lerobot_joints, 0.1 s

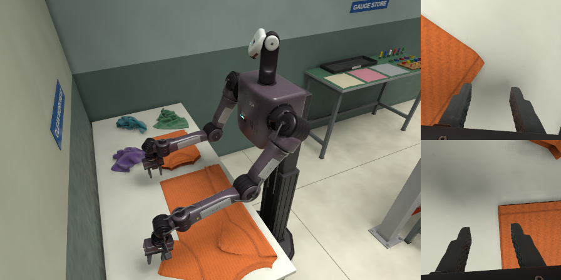R joints 24 1 -3 68 38 -93 -125, 561 -263 882, -1 0 -100, -100 1 1, 47. L joints 35 2 0 51 -6 -71 -86, 676 237 882, 26 0 -96, 96 -1 26, 45. Torso joints 863. Base. Camera 660 861 1921, -29 -75 -60, -92 39 -3
{"right_j1.pos": 24.0, "right_j2.pos": 0.9, "right_j3.pos": -2.8, "right_j4.pos": 68.5, "right_j5.pos": 37.7, "right_j6.pos": -93.0, "right_j7.pos": -125.1, "right_grip.pos": 43, "left_j1.pos": 35.1, "left_j2.pos": 2.0, "left_j3.pos": 0.3, "left_j4.pos": 51.3, "left_j5.pos": -5.8, "left_j6.pos": -70.7, "left_j7.pos": -85.8, "left_grip.pos": 41, "t1.pos": 863.1, "forward.pos": 0.0, "left.pos": 0.0, "turn_left.pos": 0.0}

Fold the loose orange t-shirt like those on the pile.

{"right_j1.pos": 19.4, "right_j2.pos": -0.1, "right_j3.pos": -1.8, "right_j4.pos": 71.0, "right_j5.pos": 37.5, "right_j6.pos": -90.6, "right_j7.pos": -125.4, "right_grip.pos": 40, "left_j1.pos": 37.5, "left_j2.pos": 2.2, "left_j3.pos": 0.1, "left_j4.pos": 44.4, "left_j5.pos": -5.9, "left_j6.pos": -72.5, "left_j7.pos": -85.6, "left_grip.pos": 40, "t1.pos": 863.2, "forward.pos": 0.0, "left.pos": 0.1, "turn_left.pos": 0.0}
